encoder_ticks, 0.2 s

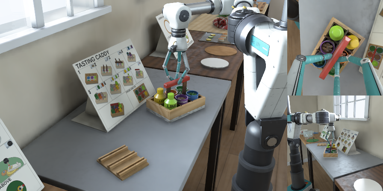R joints 86 116 -85 136 -87 88 -105, 210 -404 138, 0 3 -100, 57 -82 -2, 11, tips 0 -15 197, 2 9 195, -4 9 195. Torso joints 391. Base. Camera 498 848 693, -10 -89 -44, -99 11 0
3022,3366,1083,3592,1061,3047,858,11,0,-15,197,2,9,195,-4,9,195,391,0,0,2048

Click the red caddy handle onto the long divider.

3014,3366,1061,3589,1045,3025,855,49,0,22,181,-31,-18,173,30,-17,173,391,0,0,2048
